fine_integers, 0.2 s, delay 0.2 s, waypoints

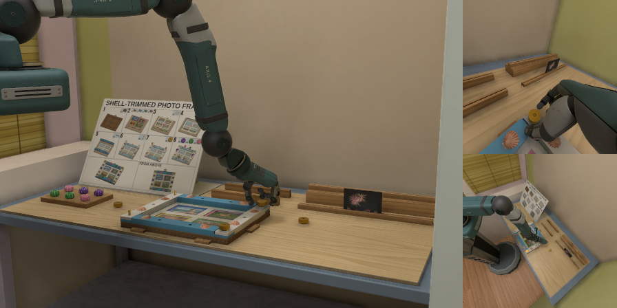R 650 -72 853, 29 36 -89, 73 -68 -4, 25, tips 16 18 124, 15 73 125, 7 43 71. Base. Camera -269 -1136 1259, 60 78 -19, 79 -61 -1
65044,-7191,85329,-26192,-11323,-6130,2488,1574,1789,12450,1501,7297,12539,668,4258,7115,0,0,0

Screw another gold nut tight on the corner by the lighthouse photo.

65031,-7229,85400,-26161,-11403,-6080,2370,1490,2000,12408,1503,7265,12545,568,4358,7415,-2,0,-2
